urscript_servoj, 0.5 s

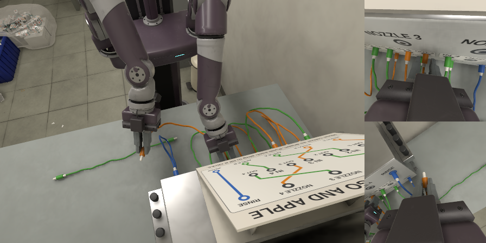R joints -15 30 -5 116 113 -23 -82, 544 -140 1098, 53 -23 -82, -39 -92 0, 14. L joints -15 49 4 94 91 -20 -86, 619 120 986, 57 21 -79, 0 -97 -25, 25. Torso joints 782. Base. Camera 780 -62 1625, -48 9 -87, 25 97 -4
servoj([-0.2689, 0.5265, -0.0861, 2.0266, 1.9729, -0.4022, -1.4266]) # right
rq_move(216) # right
servoj([-0.2630, 0.8615, 0.0731, 1.6394, 1.5858, -0.3554, -1.5095]) # left
rq_move(187) # left
set_torso([0.782])
set_base([0.000, 0.000, 0.0000])

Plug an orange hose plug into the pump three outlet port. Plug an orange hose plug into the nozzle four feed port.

servoj([-0.2772, 0.5295, -0.0870, 2.0234, 1.9768, -0.4060, -1.4336]) # right
rq_move(254) # right
servoj([-0.2469, 0.5821, 0.1241, 1.8944, 1.5973, -0.4140, -1.3242]) # left
set_base([0.000, 0.000, -0.0001])
